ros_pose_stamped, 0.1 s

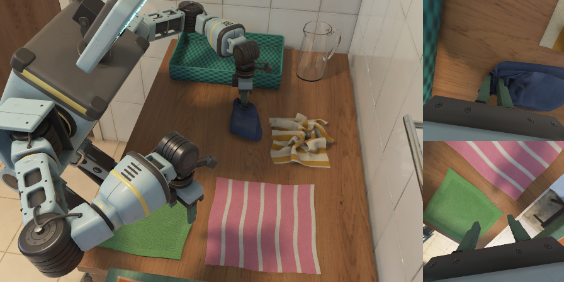R 454 -268 151, -1 0 -100, 86 -51 -1, 60. L 492 352 16, 2 -6 -100, 24 -97 7, 15. Base. Camera 687 -877 1021, -18 69 -70, 97 25 0
right_pose: {position: {x: 0.4541, y: -0.2684, z: 0.1508}, orientation: {x: -0.870, y: -0.493, z: 0.003, w: 0.003}}
right_gripper: {position: 0.0599}
left_pose: {position: {x: 0.4917, y: 0.3521, z: 0.0162}, orientation: {x: 0.992, y: 0.121, z: 0.008, w: 0.032}}
left_gripper: {position: 0.0147}
base: {forward: 0.0000, left: 0.0000, turn_left: 0.000}

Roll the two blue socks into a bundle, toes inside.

right_pose: {position: {x: 0.4551, y: -0.2681, z: 0.1505}, orientation: {x: -0.870, y: -0.493, z: 0.003, w: 0.003}}
left_pose: {position: {x: 0.4927, y: 0.3451, z: 0.0086}, orientation: {x: 0.992, y: 0.121, z: 0.003, w: 0.028}}
left_gripper: {position: 0.0082}
base: {forward: -0.0001, left: 0.0000, turn_left: 0.000}
